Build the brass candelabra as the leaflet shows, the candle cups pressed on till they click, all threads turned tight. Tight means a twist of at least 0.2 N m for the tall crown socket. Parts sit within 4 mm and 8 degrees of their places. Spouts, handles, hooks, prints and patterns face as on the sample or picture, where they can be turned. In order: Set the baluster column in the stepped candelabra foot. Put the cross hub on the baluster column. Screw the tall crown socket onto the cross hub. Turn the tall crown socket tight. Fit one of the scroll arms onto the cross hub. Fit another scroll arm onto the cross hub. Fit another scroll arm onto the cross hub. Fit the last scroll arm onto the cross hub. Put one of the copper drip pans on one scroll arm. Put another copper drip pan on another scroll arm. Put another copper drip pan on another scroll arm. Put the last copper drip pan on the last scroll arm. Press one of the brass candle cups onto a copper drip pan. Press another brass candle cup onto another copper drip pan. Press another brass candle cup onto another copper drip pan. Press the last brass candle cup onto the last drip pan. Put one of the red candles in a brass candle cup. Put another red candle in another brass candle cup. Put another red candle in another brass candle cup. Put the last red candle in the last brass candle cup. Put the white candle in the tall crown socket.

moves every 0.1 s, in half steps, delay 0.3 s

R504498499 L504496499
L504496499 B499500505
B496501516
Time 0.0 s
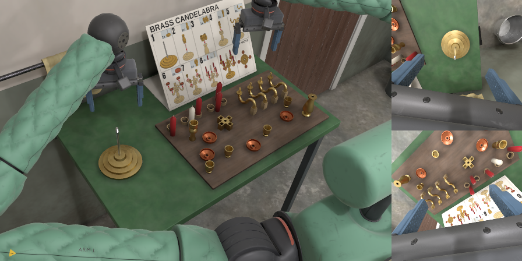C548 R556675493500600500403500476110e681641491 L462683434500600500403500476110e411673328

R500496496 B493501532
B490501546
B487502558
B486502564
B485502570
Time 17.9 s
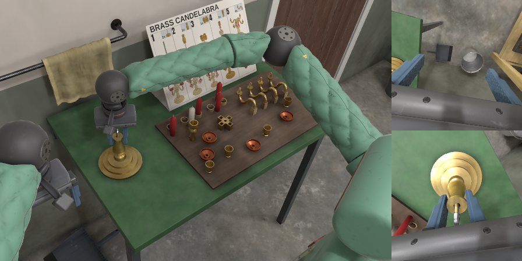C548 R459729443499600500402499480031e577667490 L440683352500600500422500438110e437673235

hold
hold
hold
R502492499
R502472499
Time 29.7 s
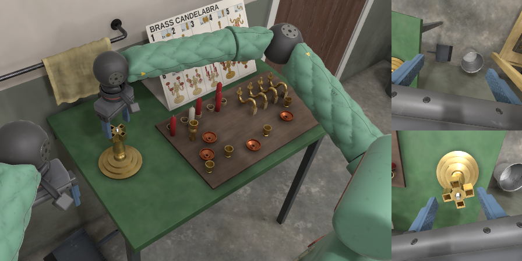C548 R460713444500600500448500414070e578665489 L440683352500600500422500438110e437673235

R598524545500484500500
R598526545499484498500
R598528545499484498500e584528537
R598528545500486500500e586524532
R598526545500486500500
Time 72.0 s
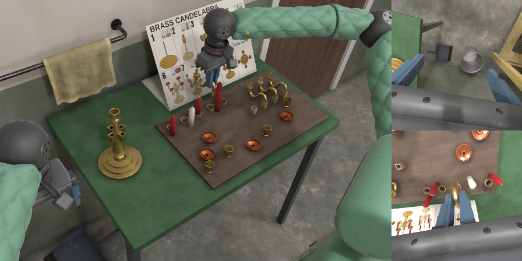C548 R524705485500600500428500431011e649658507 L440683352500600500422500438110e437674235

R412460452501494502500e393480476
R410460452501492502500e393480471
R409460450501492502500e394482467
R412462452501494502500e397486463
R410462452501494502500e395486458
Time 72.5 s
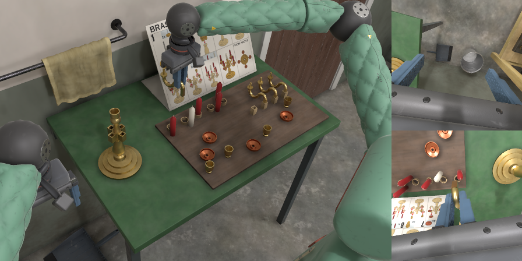C548 R500696472500600500431500427011e623651502 L440683352500600500422500438110e437674235

R410462452501494502500e395488453
R412460452501494502500e396490449
R411460450501494502500e396492443
R414462453501494502500e399494439
R423476458501494502500e409502444
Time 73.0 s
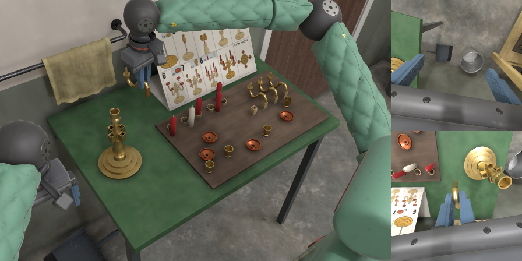C548 R474686459499600500436500423011e597645491 L440683352500600500422500438110e437674235

R436496464501494502500e421510453
R459536477501494502500e442528477
R478570487501494502500e463544499
R492592496501494502500e474554512
R497596497500494500500e479554512
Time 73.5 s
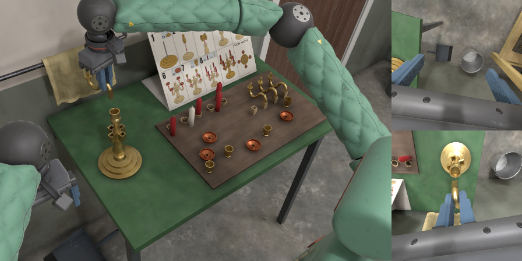C548 R452680447499600500441500419011e575643477 L440683351500600500422500438110e437673235

R499576498500496500500e482546509
R501554497e485536506
R504526499e487522500
hold
hold
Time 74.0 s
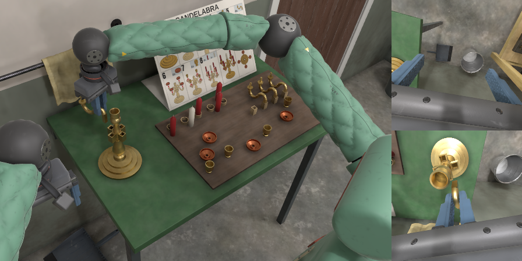C548 R448702445499600501445500417011e571653480 L440683352500600500422500438110e437673235

hold
hold
hold
hold
hold
R505496502501500502500
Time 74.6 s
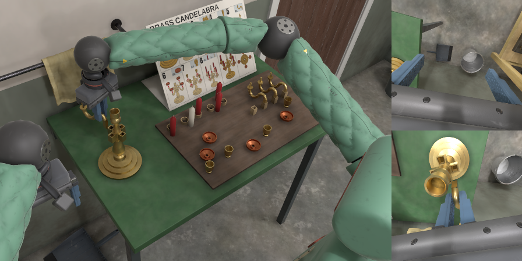C548 R448706445499600501445500417011e571654481 L440683352500600500422500438110e437673235

R508496505
R511496507
R512496508
R512496508
R511496507
R510498505502498499500
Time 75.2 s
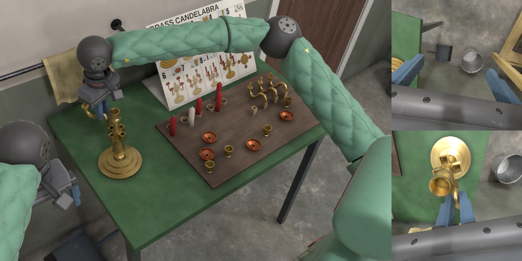C548 R449706446498600501445500417011e572654482 L440683352500600500422500438110e437673235

R508502504
R505504502
R504506500
R504508500
R503508501
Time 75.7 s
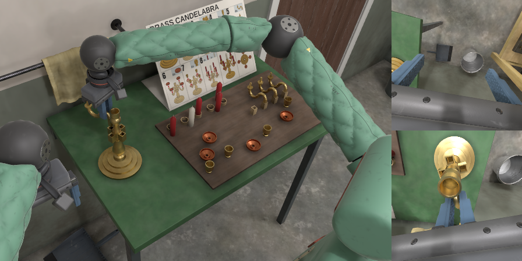C548 R451707448499600502446501416011e574655483 L440683352500600500422500438110e437673235

R502508499
R504506499
R504508500
R503508501
R503508501
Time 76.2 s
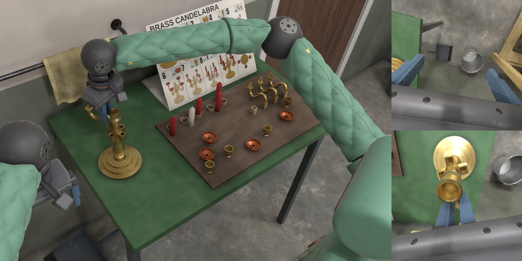C548 R451710448499600501446501416011e574656484 L440683352500600500422500438110e437673235

R503506501
R504506500
R504506500
R503504501
R503500501
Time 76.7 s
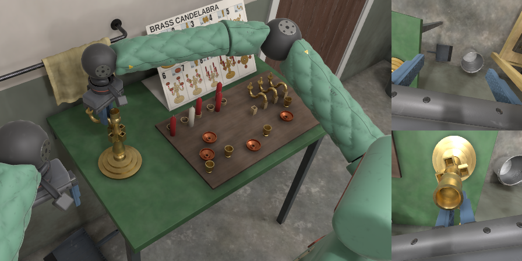C548 R451713448499600501446500416011e574658484 L440683352500600500422500438110e437673235

hold
hold
R502496499
hold
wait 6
R504496499500500500510
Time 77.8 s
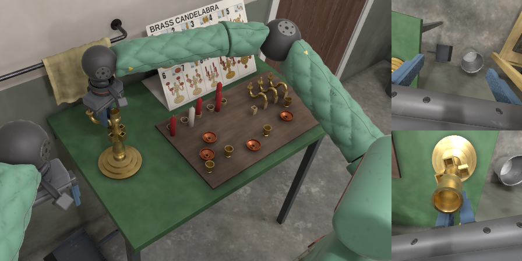C548 R451714448499600502446501416011e573658484 L440683352500600500422500438110e437673235

R504498500500500500505
R503498501
hold
R502498499501500502508
hold
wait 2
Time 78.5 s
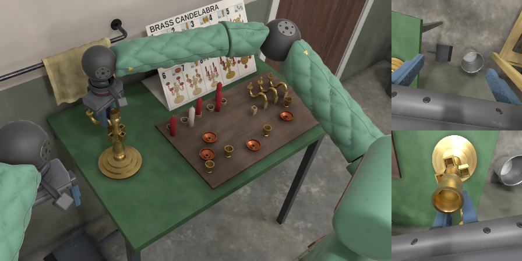C548 R451714448499600502446501416016e573658484 L440683352500600500422500438110e437673235

R504490500
R504470500
R504444500
R509416501498502501500
R517404506500504500500
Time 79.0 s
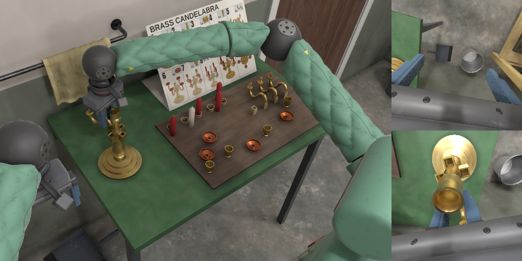C548 R451713448499600502446501416024e574658484 L440683352500600500422500438110e437673235

R532412516500506500500e514464493
R550434524499506498500
R571472536500506500500
R587506545500506500505
R593524549498506501500e575518547
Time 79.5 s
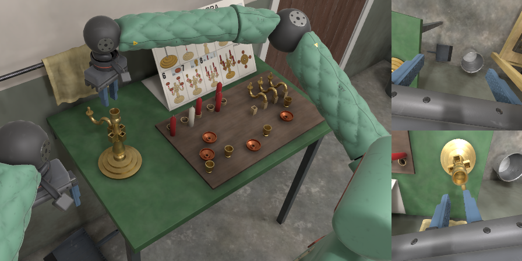C548 R455693451499600502443500418024e578649483 L440683351500600500422500438110e437673235

R595528548497506499500e578518544
R595528548499508498500
R594528546500508500500
R595528548500506500500
R597528549499506498500e584524531
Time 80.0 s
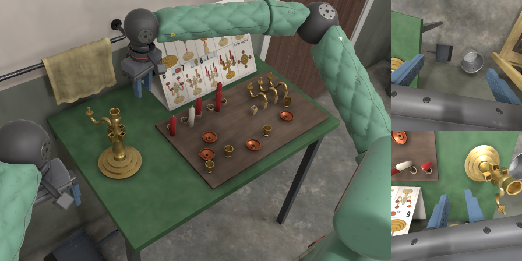C548 R478696463499600501438500421029e599649494 L440683352500600500422500438110e437673235

R595528548499506498500e582522525
R597528549500506500500e586526524
R597530549500506500500e587530521
R595528550499508498500e585530517
R595528550499508498500e586530513
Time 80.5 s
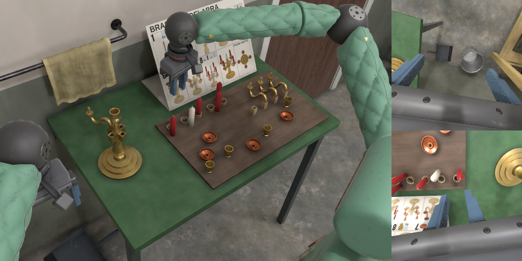C548 R503704476499600501434500425029e625655504 L440683352500600500422500438110e437674235

R595528548500506500500e586530509
R597528549500506500500e589534505
R595528548500506500500e586534502
R595528548499506498500e585534499
R595528550499506498500e583534495
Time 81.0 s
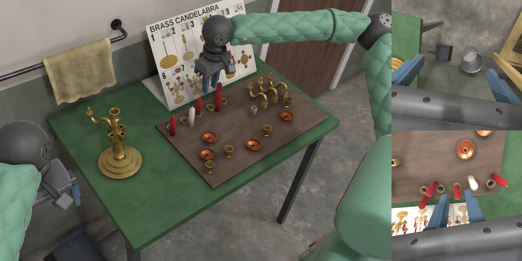C548 R529713490499600501429500430029e652662508 L440683352500600500422500438110e437674235

R595530548500508500500e584534490
R595528550500508500500e587536487
R597528549500506500500e586536483
R595530548499506498500e579534482
R589536546499506498500e571534480
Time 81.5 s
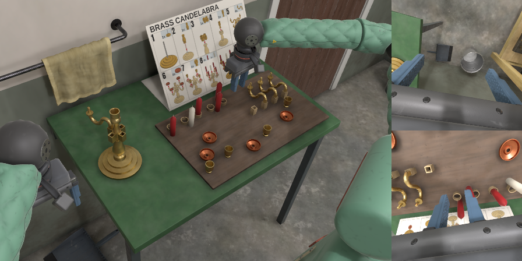C548 R553721503499600501425500434029e678671506 L440683352500600500422500438110e437674234

R577540540500506500500e563536481
R553542527e540528487
R531538514
R512522504
hold
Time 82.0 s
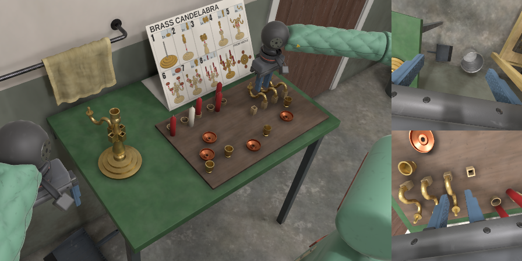C548 R576731515499600500421499438029e700680501 L440683352500600500422500438110e437674234

R499498498
hold
hold
hold
hold
hold
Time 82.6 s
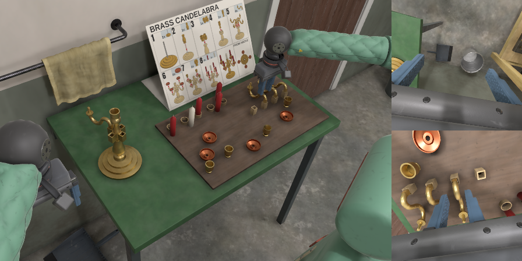C548 R578736516500600500421500438029e704683499 L440683352500600500422500438110e437674235

R499512498
R499526498
R502530499499500498500
R502526499
R502516499
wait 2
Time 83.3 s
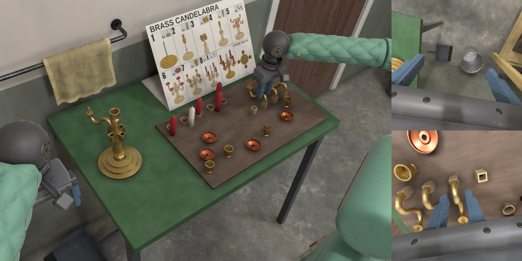C548 R578740516500600500421500438029e703684500 L440683352500600500422500438110e437674234

R501496497501500502471
hold
R502498499
hold
hold
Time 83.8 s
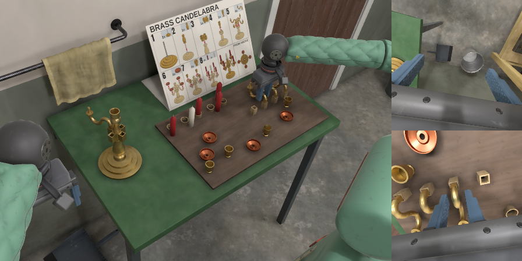C548 R578742516500600500421500438029e703685500 L440683352500600500422500438110e437674234

hold
R502472499
R500444500
R496418495500502500500e484466502
R485408488502506499500
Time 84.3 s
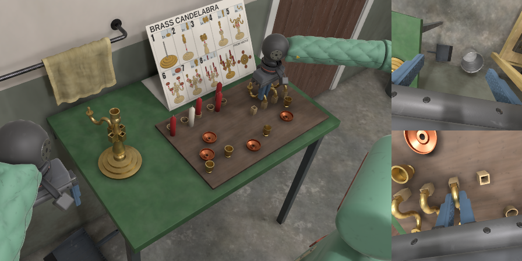C548 R578742516500600500421500438011e703685500 L440683352500600500422500438110e437674235

R457420475502514499500
R430446462500522500500
R412462453500526500500e410464527
R407470451500528500500e400460524
R403472446500530500500e395460522
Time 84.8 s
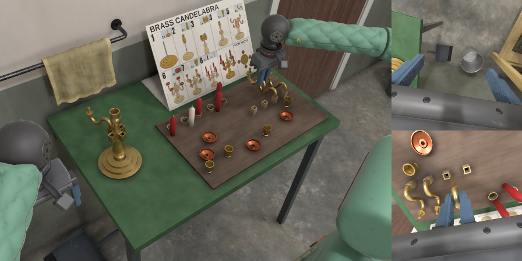C548 R571723512500600500417501445011e698678501 L440682351500600500422500438110e437674234

R405474445501530502500e396464517
R404476448501530502500e394466514
R404478448501528502500e390468509
R406480447501528502500e390466502
R407478449501530502500
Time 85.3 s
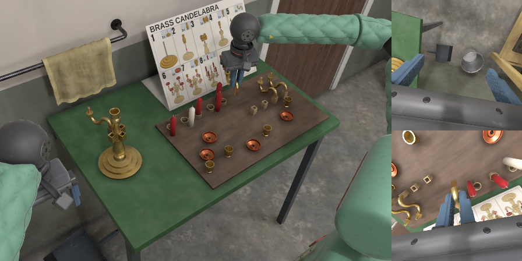C548 R548716500501600500406501466011e674667506 L440683352500600500422500438110e437674235

R407478449501530502500
R406478447502528499500
R406478447502528499500e386472485
R407478449501530502500e392470478
R406478447501530502500e390474474
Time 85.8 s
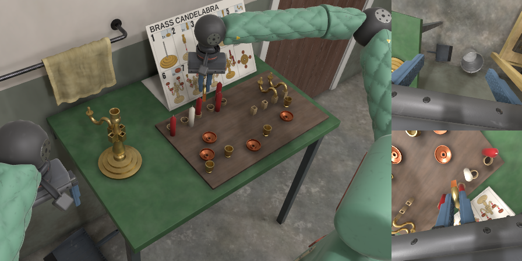C548 R519711485501600500400501496011e646658506 L440683352500600500422500438110e437674235

R406480447501530502500e389480471
R406480447501528502500e389482466
R404480448501528502500e389482460
R407478449503528501500
R406480447503530501500
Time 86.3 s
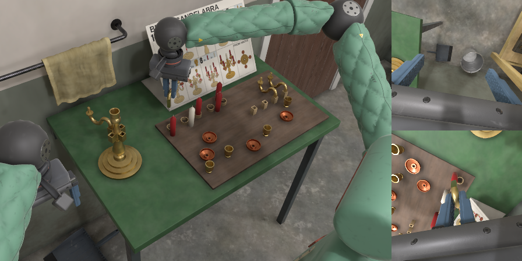C548 R495706472502600501402501521011e618649500 L440683352500600500422500438110e437674235

R409484450501528502500
R417492454501526502500
R444510470501518502500e427506465
R470524481501510502500
R492518495
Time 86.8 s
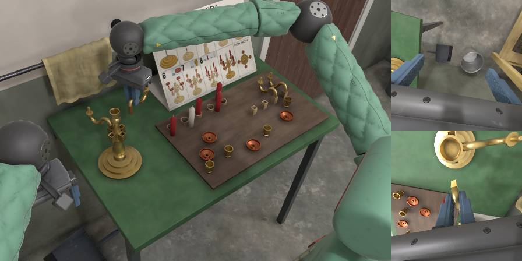C548 R467702457502600501412501548011e592645489 L440683351500600500422500438110e437674235

R499504498500502500500
hold
hold
hold
hold
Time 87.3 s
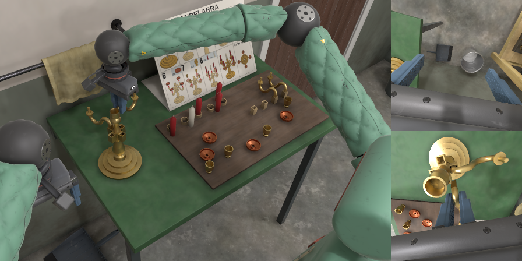C548 R460706454501600501416501555011e583645484 L440683352500600500422500438110e437673235

R505496502
hold
hold
R504496499
hold
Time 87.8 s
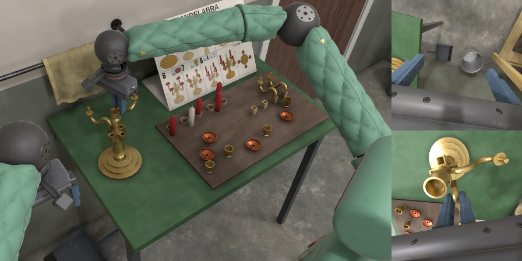C548 R460706454501600501416501555011e583645484 L440683352500600500422500438110e437673235

hold
R506496498
R509496495503500501500
R510496492
R510496492501500502500
R510496492501500502500
R511496494
R511498494501500502500
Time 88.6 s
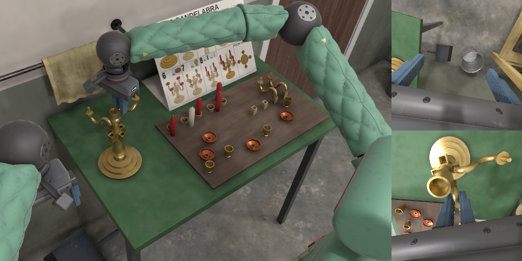C548 R461706453501600502416500555011e584645484 L440683352500600500422500438110e437673235

R509502495
R507504495
R504506499
R502506499
R502508499
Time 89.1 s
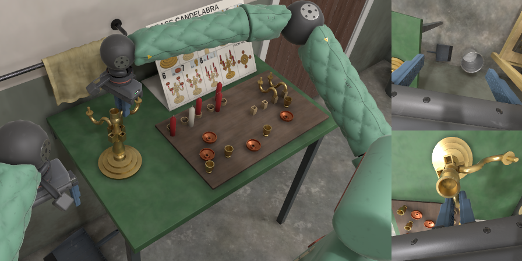C548 R463707451499600502416498555011e585644485 L440683352500600500422500438110e437673235

R504508499
R504508499
R504508499
R504508499
R504508499
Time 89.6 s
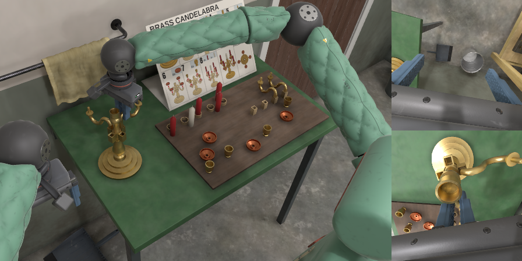C548 R463710451500600502416498555011e585646486 L440683352500600500422500438110e437673235

R502506499
R502506499
R504508499
R504506499
hold
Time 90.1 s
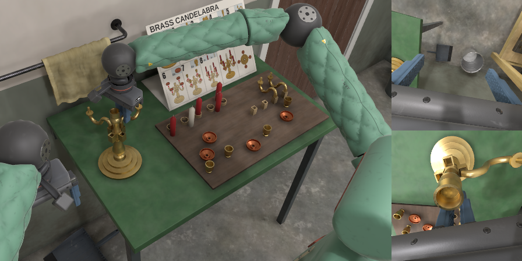C548 R463713451499600503416498555011e585647486 L440683352500600500422500438110e437673235

hold
R502496499500500500500
hold
hold
hold
hold
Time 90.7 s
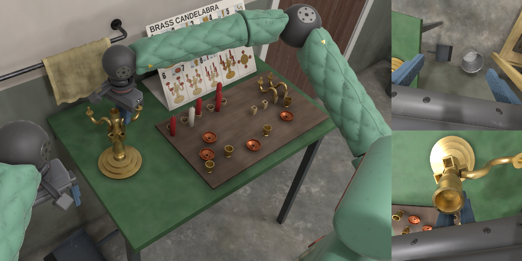C548 R463714451499600503416498555011e585648487 L440683352500600500422500438110e437673235

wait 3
R504496499500500500510
R504498499500500500505
hold
R503498501
hold
hold
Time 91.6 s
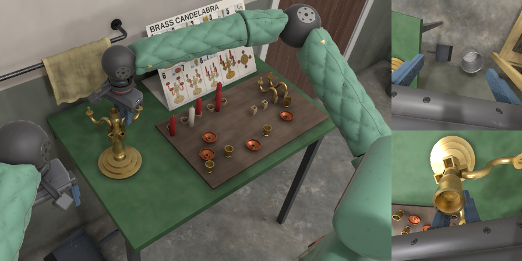C548 R463714451500600503416498555021e585648486 L440683352500600500422500438110e437673235

R504498499501500502508
hold
hold
hold
R503492501
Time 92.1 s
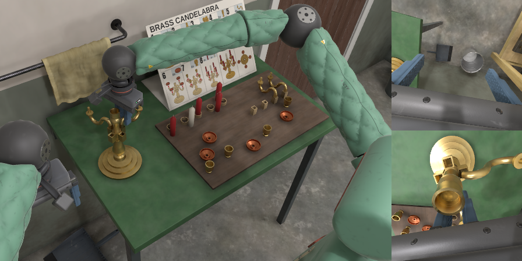C548 R463715451499600503416498555016e585648487 L440683352500600500422500438110e437673235

R504470500
R510450505500498500500
R531446514500492500500
R553456529499486498500
R575480542499480498500e558504530
R589498550500476500500e574514539
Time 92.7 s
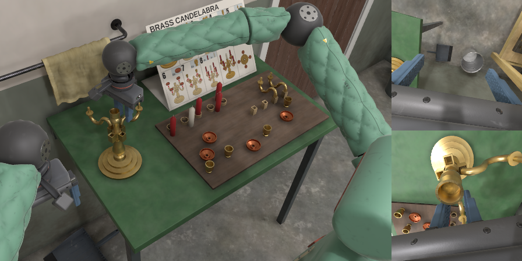C548 R463711451499600503416497554024e586646486 L440683352500600500422500438110e437673235

R594508553500474500500e582522542
R595514555499474498505e581528540
R594516553499474498500e580530537
R593518551499474498500e581532534
R594518553499474498500e584534531
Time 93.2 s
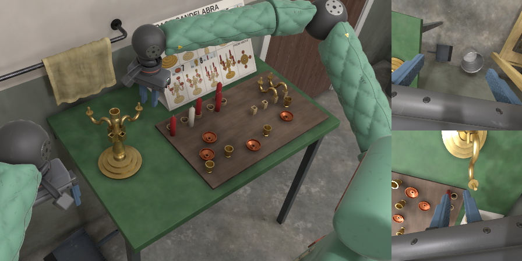C548 R483705463499600503407498537024e606646495 L440683352500600500422500438110e437673235

R595520555499474498500e586532526
R594520553499474498500
R596518552500474500500
R592518551500474500500
R595518555499474498500e587536510
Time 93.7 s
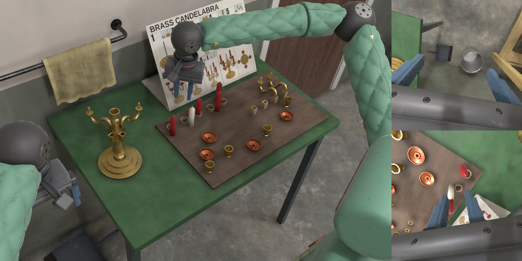C548 R507711477499600502401499514029e632653504 L440683352500600500422500438110e437674235

R592518553499474498500e585530505
R594518553499474498500e588534502
R592520551500476500500e580536498
R595520555500474500500e590538495
R594518553499474498500e580536492
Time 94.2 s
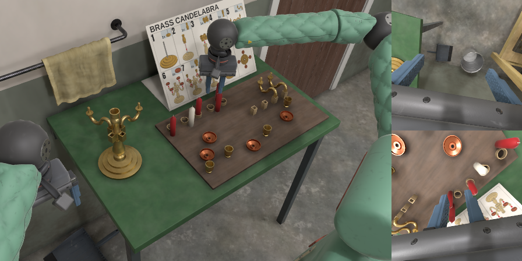C548 R533716492499600501401499489029e659662507 L440683352500600500422500438110e437674234

R594518553499474498500e579536488
R592518551500476500500e577536484
R592520551500476500500e579538482
R597520554499474498500e575536479
R592520551499474498500e566530478
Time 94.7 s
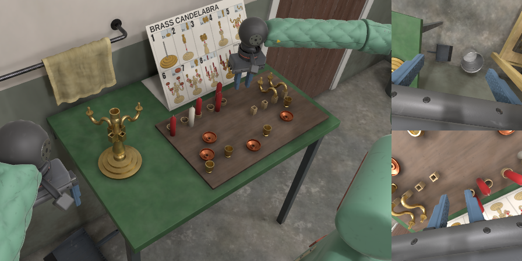C548 R557722506499600501406500465029e684672505 L440683352500600500422500438110e437674234

R586524549500476500500e564532476
R575530542500480500500e552528479
R553536529500486500500e531522486
R529536515502492499500e513518495
R510522505
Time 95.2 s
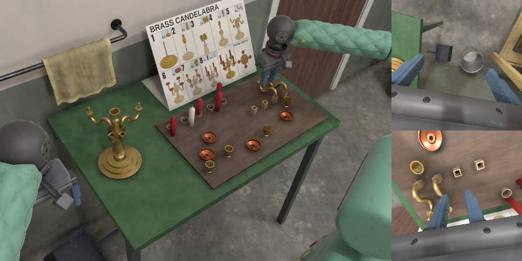C548 R581728520499600500417499444029e706681498 L440682352500600500422500438110e437674234

hold
R501496497500500500500
R501496497
R502500499
R501512497
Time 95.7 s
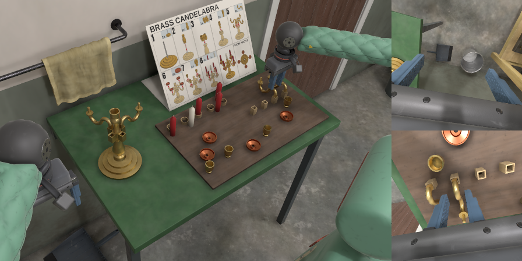C548 R589736525500600500421500439029e712685495 L440683352500600500422500438110e437674235

R501524497
R501530497
R501526497
R502514499
hold
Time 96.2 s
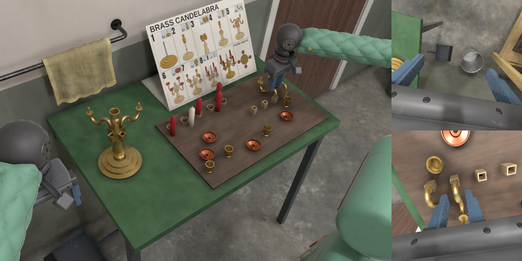C548 R589738524500600500421500439029e712686496 L440683352500600500422500438110e437674235

hold
R499496498500500500471
hold
hold
hold
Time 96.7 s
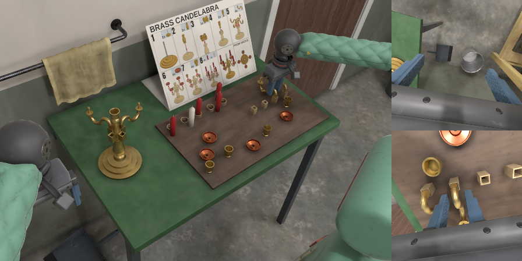C548 R589742524500600500421500439029e712687496 L440683352500600500422500438110e437674235

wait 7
R501498497
hold
hold
R501472497
R499444496
R493416494500504500500e487474505
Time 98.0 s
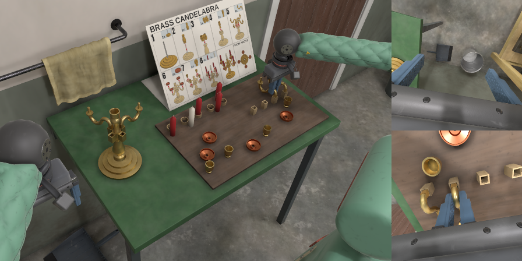C548 R588742524500600500421500439011e712687496 L440683352500600500422500438110e437674235

R485406488500510500500e477466508
R459420470500526500500e453460517
R433448452500544500500e437464525
R416466441500556500500e421462529
R413476438500560500500e415464529
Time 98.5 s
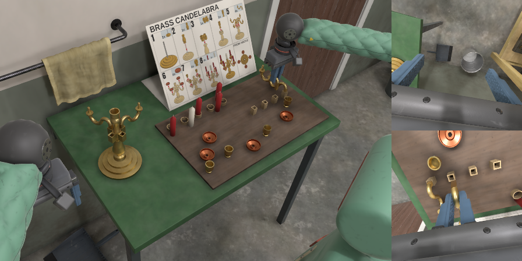C548 R586725523500600500418500443011e710682496 L440682352500600500422500438110e437674234

R410478435500562500500e410460527
R410478435500562500500e406458524
R413478436500560500500e405462520
R411480437500562500500e404460516
R411480437501562502500e402458511
